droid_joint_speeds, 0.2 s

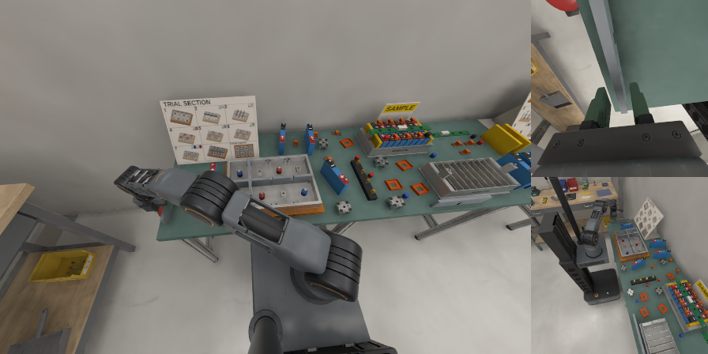R joints -62 63 53 0 63 62, 348 544 70, 1 1 -100, 0 -100 -1, 32. Torso joints 522. Base. Head -5 56. Camera 11 161 718, 56 -5 -83, -9 -100 0

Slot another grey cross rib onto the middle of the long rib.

[0.00, 0.15, -0.02, 0.00, -0.12, 0.00, 0.66, 0.000, 0.000, 0.000, 0.00, 0.00, 0.00]
